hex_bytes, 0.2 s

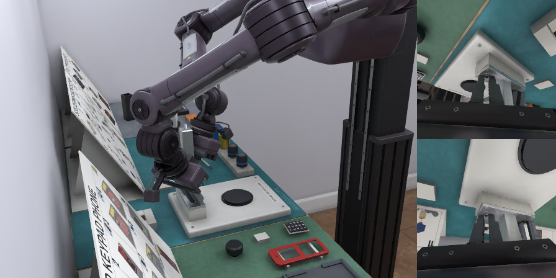R -83 523 971, -36 87 -34, 69 1 -72, 8. L -53 523 892, 30 86 41, -82 1 57, 8. Base. Camera 595, -2 39 92, 100 4 0

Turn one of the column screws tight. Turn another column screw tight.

8067F97FD9AF7F0B05FFF8098037F39B0806B07FFF800800800
